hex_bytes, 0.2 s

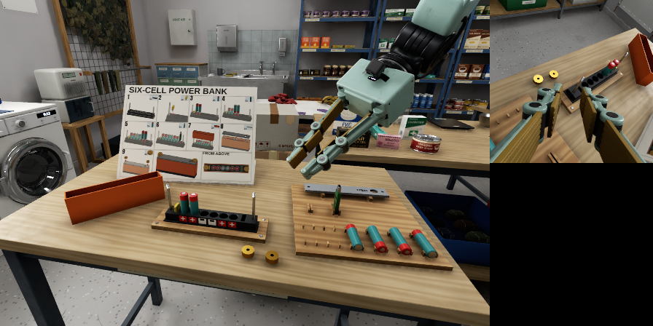R 124 205 482, -70 65 -29, -54 -22 81, 29. Base. Camera 363, 0 40 92, 100 -1 0

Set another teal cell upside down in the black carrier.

74973A71F94D7F36B5D50800800800
